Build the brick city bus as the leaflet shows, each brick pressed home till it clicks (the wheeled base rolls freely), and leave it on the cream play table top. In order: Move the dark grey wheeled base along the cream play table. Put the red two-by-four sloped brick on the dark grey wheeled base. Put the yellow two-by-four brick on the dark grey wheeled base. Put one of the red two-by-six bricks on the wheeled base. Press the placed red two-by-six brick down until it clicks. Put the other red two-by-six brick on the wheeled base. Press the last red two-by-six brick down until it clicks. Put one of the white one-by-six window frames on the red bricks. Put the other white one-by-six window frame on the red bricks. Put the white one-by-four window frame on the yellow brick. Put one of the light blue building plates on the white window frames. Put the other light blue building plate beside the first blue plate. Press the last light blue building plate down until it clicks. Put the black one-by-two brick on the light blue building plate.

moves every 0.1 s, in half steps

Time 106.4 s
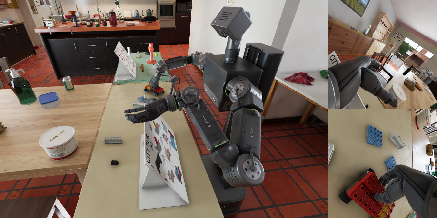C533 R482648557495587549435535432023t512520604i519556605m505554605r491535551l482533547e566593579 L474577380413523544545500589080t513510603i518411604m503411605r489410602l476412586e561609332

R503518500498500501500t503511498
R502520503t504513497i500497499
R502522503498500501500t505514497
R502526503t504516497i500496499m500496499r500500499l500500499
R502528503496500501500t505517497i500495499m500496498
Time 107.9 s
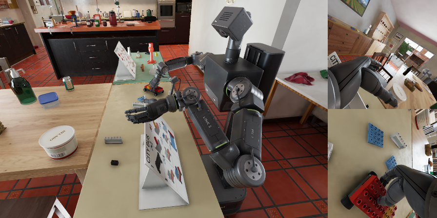C533 R482650556493587550435534432024t501516603i519553604m505552604r492536548l482534544e566594579 L474577379413523544545500589080t513510603i518411604m503411605r489410602l476412586e561609332

Rt513532491i499491497m499491496
R503526508498500497500t513534490
R503528508499500496500t514535490i499490497m500490496
R502530506501500494500
R503530508500500493500t514535489i500490496
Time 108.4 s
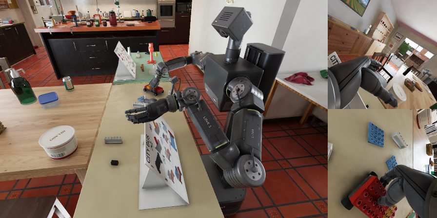C533 R481650556494586551435536433023t501515603i518551604m505551604r492536548l482535543e565593579 L474577379413523544545500589080t513510603i518411604m503411605r489410602l476412586e561609332

Rt514536489
hold
R506528508496498495500
hold
hold
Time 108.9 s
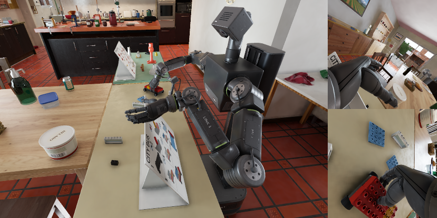C533 R481650556495585552435537434023t501515603i519551604m505551604r492536548l482535543e563591579 L474577379413523544545500589080t513510603i518411604m503411605r489410602l476412586e561609332

R504528509
hold
hold
R504530509
R504532509
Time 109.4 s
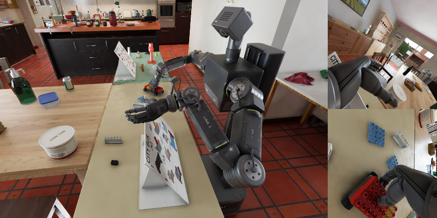C533 R481650556495585552435537434023t500515603i519551604m505551604r492536548l482535543e563591579 L474577379413523544545500589080t513510603i518411604m503411605r489410602l476412586e561609332

R504534509496498495500
R504534509
R504534509496500495500
hold
hold
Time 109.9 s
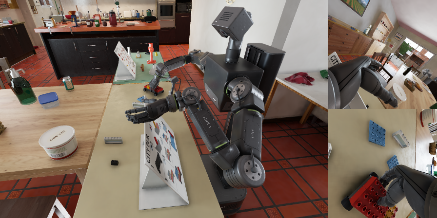C533 R481651556496584554435539435023t499514603i519550603m505550603r492536548l482535543e562590579 L474577379413523544545500589080t513510603i518411604m503411605r489410602l476412586e561609332

R507532510495498496500t515533492i499494498m500493497
Rt514527496i499497500m500496499
Rt514521498i500500501m500499500r500499501l500499501
R506532511t514516500i501502501m501501501r500499502l500499502
R504532509r500499503l501499503
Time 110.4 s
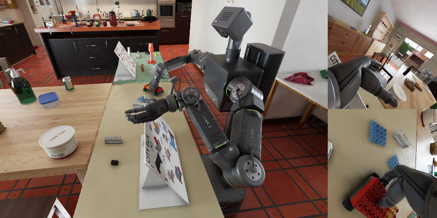C533 R481651556496584554436539434026t497512603i519553605m505550603r492535549l482534545e562590579 L474577379413523544545500589080t513510603i518411604m503411605r489410602l476412586e561609332

R504534509t516519499
R507534510t516521499i500498499m500500501
R506534511
Rt517524498i499498499m500499500
Rt517526498i499498500
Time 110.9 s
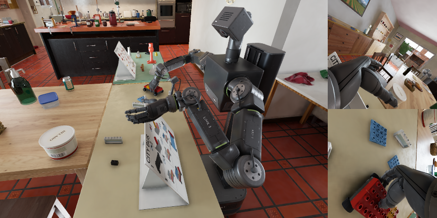C533 R481652556496584554436539434027t496511602i519551604m505549602r492535551l482534546e561589579 L474577379413523544545500589080t513510603i518411604m503411605r489410602l476412586e561609332

hold
Rt518528497i500497499m500498500l500500499
Rt518529497i500496499r500500499
Rt515524498i500497499
R509526511t506509501i500499500m500499500
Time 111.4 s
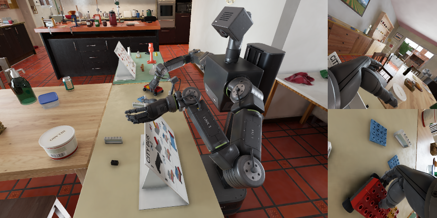C533 R481652556496584554436539434026t495511602i519551604m504549602r492535550l482534545e561589579 L474577379413523544545500589080t513510603i518411604m503411605r489410602l476412586e561609332

R509520511t500499500i500501500m500501500r500500501l500500501
R509512511t500499500i500502500m500502500
R507504510t501498500i500503500m500503501
R509500508t501498500i500504500m500504501
R508496507t501496500i500504500m500504501
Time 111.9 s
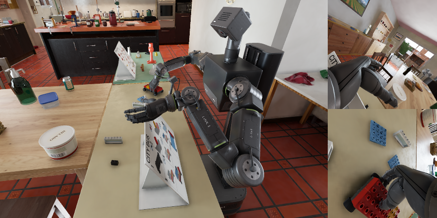C533 R482652557497585552436539433029t494511601i519554604m504551602r492535551l482534546e563591579 L473577379413523544545500589080t513510603i518411604m503411605r489410602l476412586e561609332

R506490505t501494500i500504501m501504501
R502482503t502493500
R503478500i500501500m500500501
R502476499t506503502i500503500m500505501r500500501l500500501
R502474499t511509503i501504501m500506502r500499502l501499502
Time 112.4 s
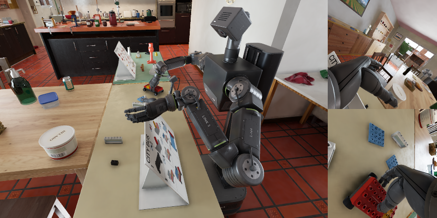C533 R482648557497586552436538433039t498506602i519558604m505556603r492535552l482534547e565593579 L474577380413523544545500589080t513510603i518411604m503411605r489410602l476412586e561609332

R502474499t513511503i501504501m501507502r500499503l501499502
R502474499t511508501l501499502
R502476499t507505500i500502500r500500502
R502476499i500501500m500501500l500500501
R503476500r500500501l500500501
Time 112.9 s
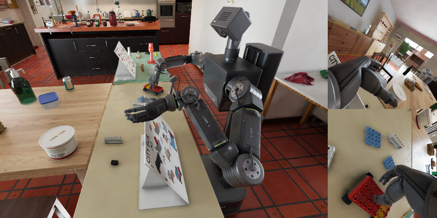C533 R482643557497586552436538433033t511516604i520562605m505562605r492534555l482533549e565593579 L474577380413523544545500589080t513510603i518411604m503411605r489410602l476412586e561609332

R503482500t501501500
hold
hold
hold
R501494502
R501490504498500501500
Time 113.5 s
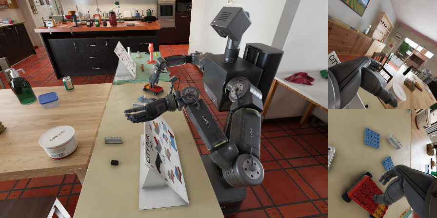C533 R482641557497586552436538433033t512516604i520562605m505562605r492534555l482533550e565593579 L474577380413523544545500589080t513510603i518411604m503411605r489410602l476412586e561609332

R499488511496498501500
R497488520492496503500
R496490528489496506500
R496494534488494507500
R497500532489494506500
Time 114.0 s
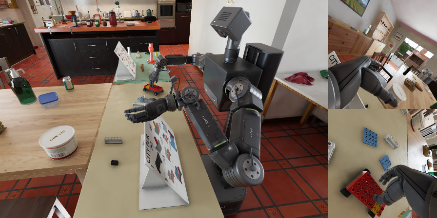C533 R481639561494588546437533429033t512516604i520562605m505562605r492534555l482533550e567596578 L474577380413523544545500589080t513510603i518411604m503411605r489410602l476412586e561609332

R497504530490496507500
R497510522494496505500
R498512517495498504500
R500510510497498502500
R501508504
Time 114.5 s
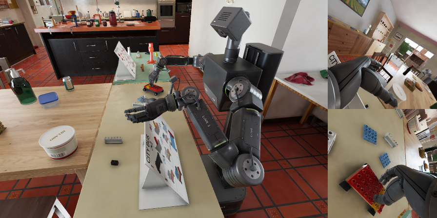C533 R480641566490590541438527426033t512516604i520562605m505562605r492534555l482533550e569599578 L474577380413523544545500589080t513510603i518411604m503411605r489410602l476412586e561609332

R503510500
R502514499
R502516499
R502518499
R503522500
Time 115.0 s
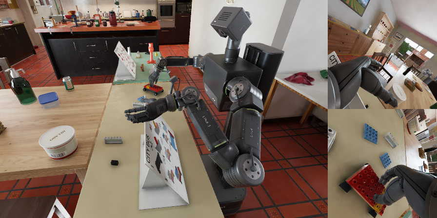C533 R480643566489591541438526426031t512516604i519559604m505562605r492534555l482533550e570600577 L474577379413523544545500589080t513510603i518411604m503411605r489410602l476412586e561609332

R502528503i501504501
R505532506i502506501
R504534509i503508502
R506534511i503510503
Ri504513504
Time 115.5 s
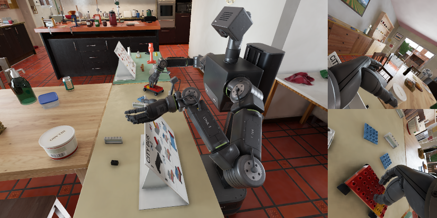C533 R479644565488591540438525426029t512517604i518553602m505562605r492534555l482533550e570600577 L474578379413523544545499589080t513510603i518411604m503411605r489410602l476412586e561609332

Ri504517505
R504524509i505521505
R504518509i505524505
R504512509i506526505
R502506509i506527504m500498500
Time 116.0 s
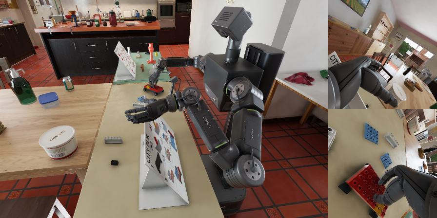C533 R480644565488591540438525426029t512517604i519552603m505564605r492534555l482533550e570600577 L474578379413523544545500589080t513510603i518411604m503411605r489410602l476412586e561609332

R502500506i506527503m500497500
R501496504i505527502m500495500
R500492503i505528501m500493499
R500486500i504528500m499491498
R502484499i504526499m499496499
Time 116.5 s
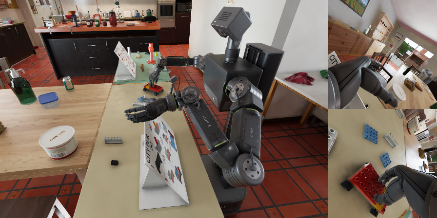C533 R480642566489591541438526426033t512517604i521563606m506561605r492534555l482533550e570600577 L474577380413523544545500589080t513510603i518411604m503411605r489410602l476412586e561609332

Ri503521498m500501500
R500498500i501513498
Ri500506499
Ri500501500m500501500
Ri499497500
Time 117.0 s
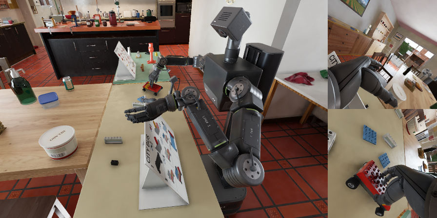C533 R480641566489591541438526426041t512517604i522578606m505562605r492534555l482533550e570600577 L474577380413523544545500589080t513510603i518411604m503411605r489410602l476412586e561609332

Ri499494500
Ri499493500
Ri499493500
Ri499494500
Ri499495499
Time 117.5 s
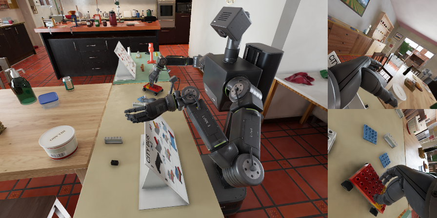C533 R480641566489591541438526426036t512517604i521568606m505562605r492534555l482533550e570600577 L473577380413523544545500589080t513510603i518411604m503411605r489410602l476412586e561609332

Ri499495499
Ri500497500
hold
R502494499
R502486499
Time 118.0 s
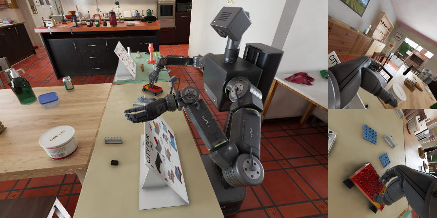C533 R480641566489591541438526426033t512517604i520562606m505562605r492534555l482533550e570600577 L474577380413523544545500589080t513510603i518411604m503411605r489410602l476412586e561609332

R502468496498498501500
R503452490498496504500e501484504
R502444473497492510500e506480505
R501446452498486517500e507488502
R498454438496484521500e510500500
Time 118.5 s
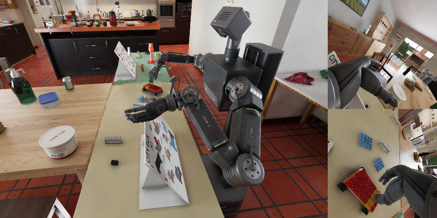C533 R479631561481590539441521422033t512517604i520562606m505562605r492534555l482533550e570597578 L474577380413523544545500589080t513510603i518411604m503411605r489410602l476412586e561609332

R499464436496484521500
R498470441495486516500
R498476448495488514500
R500480460497492510500
R501486472
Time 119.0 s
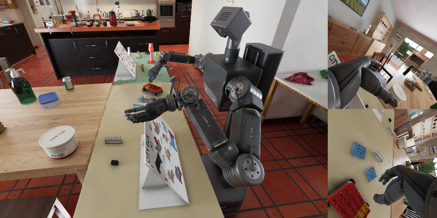C533 R478626550469588535446514417033t512517604i520562606m505562605r492534555l482533550e571599578 L474577380413523544545500589080t513510603i518411604m503411605r489410602l476412586e561609332

R501490484500496503500
R501494492498498501500
hold
hold
hold
B500500502
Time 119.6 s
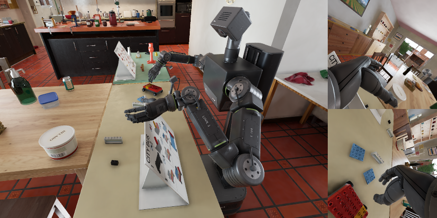C533 R478625549468588534447513416033t512517604i520562606m505562605r492534555l482533550e571598578 L474577380413523544545500589080t513510603i518411604m503411605r489410602l476412586e561609332

B500500514
B500500531
B500500547
B500500554
B500500552
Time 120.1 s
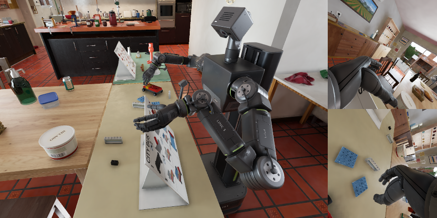C533 R467625533464589529458513410033t512517604i520562606m505562605r492534555l482533550e555598574 L484577365408523532533500594080t513510603i518411604m503411605r489410602l476412586e577609329

B500500542
B500500526
hold
hold
hold
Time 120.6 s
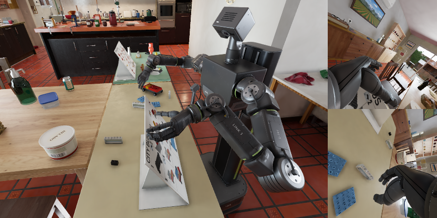C533 R461625522462588526466513407033t512517604i520562606m505562605r492534555l482533550e545598570 L492577356406523525525500597080t513510603i518411604m503411605r489410602l476412586e588609328

hold
hold
R504504495t500501500i500498500m500499500
R503512488500498503500t501504500i500497500m500498500
R508528474498496507500t500501500i500499500m500499500
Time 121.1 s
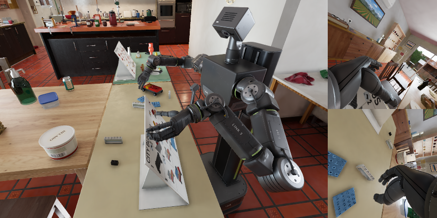C533 R461626521461588526466512407030t513518604i520560606m505561605r492534555l482533550e545599570 L492577356406523525525500597080t513510603i518411604m503411605r489410602l476412586e588609328

R511540459494492509500
R516554445493488513500
R519562435491484517500
R515566438490484520500
R509566446492484519500
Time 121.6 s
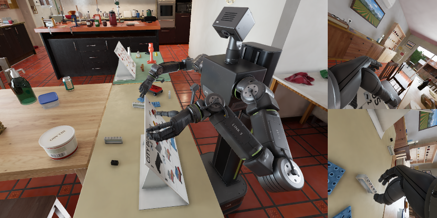C533 R463638509450585518473504404030t512518604i520561606m505561605r492534555l482533550e547602569 L492577356406523525525500597080t513510603i518411604m503411605r489410602l476412586e588609328

R499560463494488515500
R491552479494490509500
R488538491496494505500
R490526497
R494514499
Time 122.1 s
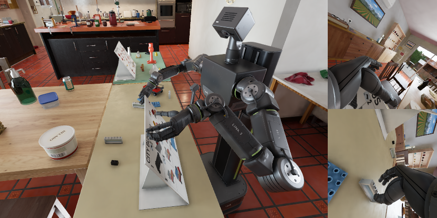C533 R461647505444582513479500402030t512518604i520561606m505561605r492534555l482533550e546604568 L492577356406523525525500597080t513510603i518411604m503411605r489410602l476412586e588609328

hold
hold
hold
R498502501
R495506504
R489516506
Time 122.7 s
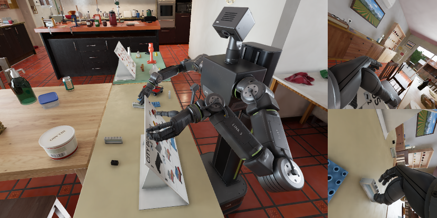C533 R460649505444582512479500402030t512518604i520561606m505561605r492534555l482533550e546604568 L492577356406523525525500597080t513510603i518411604m503411605r489410602l476412586e588609328

R485524507e483490501
R482528506e479490499
R482528506e479492499
R484524505e479496496
R488520504e485498497
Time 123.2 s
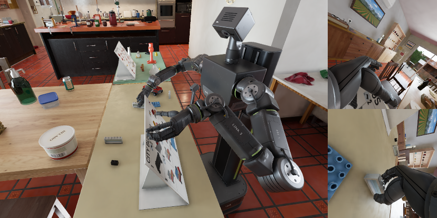C533 R456654507444582512479500402030t512518604i520561606m505561605r492534555l482533550e542602568 L492578356406523525525500597080t513510603i518411604m503411605r489410602l476412586e588609328

R491514502e490500497
R496510501e493502498
Re494500499
hold
hold
hold
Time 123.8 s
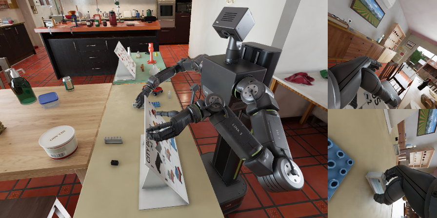C533 R455656507444582512479500402030t512518604i520561606m505561605r492534555l482533550e540602568 L492578356406523525525500597080t513510603i518411604m503411605r489410602l476412586e588609328

Rt500502500i500496500m500497500
Rt500504500i500494500m500495500
Ri500494500m500495500
Rt500504500i500494500m500495500
Rt500504500i500494500m500495500
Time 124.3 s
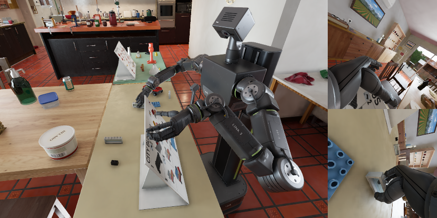C533 R455656507444582512479500402020t513522604i520554606m505555605r492534555l482533550e540602568 L492577356406523525525500597080t513510603i518411604m503411605r489410602l476412586e588609328

Rt500504500i500494500m500495500
Rt500504500i500494500m500495500
Rt500504500i500494500m500495500
Rt500504500i500493500m500495500
Rt500504500m500495500
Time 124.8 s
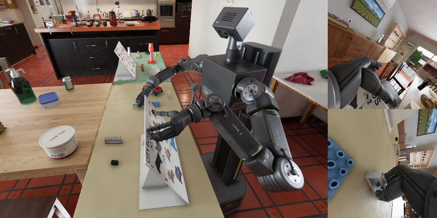C533 R455656507444582512479500402006t513528604i521545606m505547605r492534555l482533550e540602568 L492577356406523525525500597080t513510603i518411604m503411605r489410602l476412586e588609328

Rt500504500i499496499m500495500
Rt500505500m500495500
Rt500501500i499497499m500499500
Rt501511496i498493497m499495497r500500499l500500499
Rt503522490i496487494m499490493r500500497l500500498
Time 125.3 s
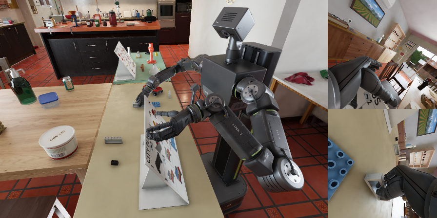C533 R455656507444582512479500402000t512531604i520541605m505543605r492534555l482533550e540602568 L492577356406523525525500597080t513510603i518411604m503411605r489410602l476412586e588609328

Rt504529484i495485492m499487491
Rt504528485i495486493l501500498
Ri495489494r500500498l501501498
Rt506527486i495489495r500500498
Rr500500498l500500498
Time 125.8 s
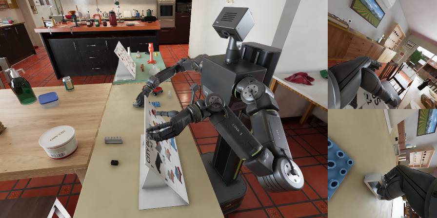C533 R455656507444582512479500402000t512532604i520539605m504543604r492534551l483533546e540602568 L492577356406523525525500597080t513510603i518411604m503411605r489410602l476412586e588609328

hold
Rr500500498l500500498
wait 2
Rm500489493r500501498l500501499
hold
R503498500
R503490500
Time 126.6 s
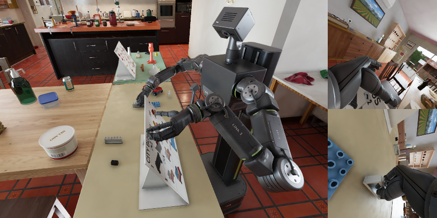C533 R455656507444582512479500402000t512530604i520538604m504542604r492535548l482534544e540602568 L492577356406523525525500597080t513510603i518411604m503411605r489410602l476412586e588609328

R501478502
R503458508500504500500t506529485r499501499l500501499
R511442517500506500500
R521428537498512501500
R532422561501516502500
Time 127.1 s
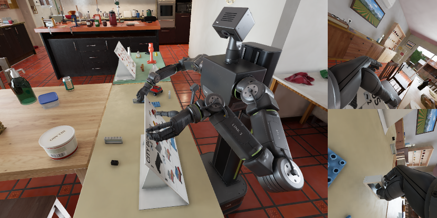C533 R456648509444582514476500403000t512531604i520538604m504542604r491536547l482535543e544602569 L492578356406523525525500597080t513510603i518411604m503411605r489410602l476412586e588609328

R539426581501522502500
R545434594501526502500
R548444602500530500500
R547452605500532500500
R550460608503532500500e579536478
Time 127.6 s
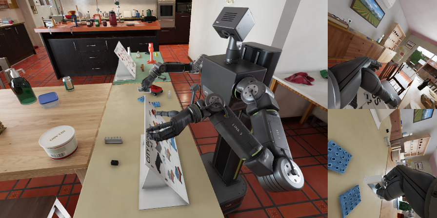C533 R464634528447582523459499409000t512531604i520538604m504542604r491536547l482535543e563609568 L492577356406523525525500597080t513510603i518411604m503411605r489410602l476412586e588609328

R551468609503532500500e573542470
R551480609503530500500e567538469
R550492608500528500500
R547508600500524500500
R541524587500520500500e545528470
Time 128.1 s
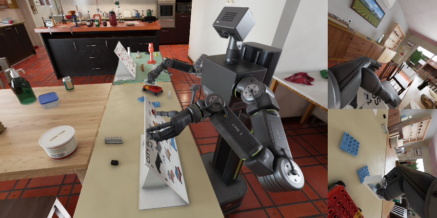C533 R474630551453581533441499419000t512531604i520538604m504542604r491536547l482535543e577615562 L492577356406523525525500597080t513510603i518411604m503411605r489410602l476412586e588609328

R531538560502514499500e529540465
R518546534e516540468
R508540514e509528478
R504530505500502500500e506514488
R501516502
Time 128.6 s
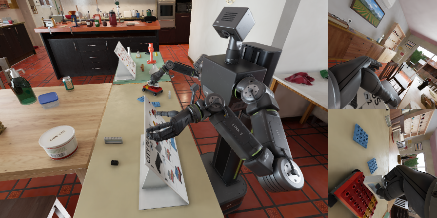C533 R478638559455582537437500423000t512531604i520538604m504542604r491536547l482535543e581622557 L492578356406523525525500597080t513510603i518411604m503411605r489410602l476412586e588609328

hold
hold
hold
hold
R502500499500502500500
R502500499498504501500
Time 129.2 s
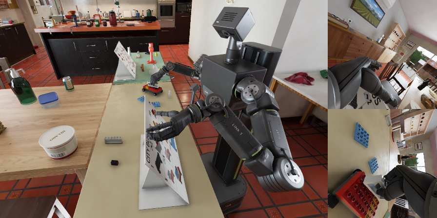C533 R478640559455582537436500423000t512531604i520538604m504542604r491536547l482535543e581622557 L492577356406523525525500597080t513510603i518411604m503411605r489410602l476412586e588609328

R502502499495506504500
R500502497493510508500t506530484i495489494m500489494r500501500
R499504498490514510500
R499504498487518513500
R500504500487518513500m498490494
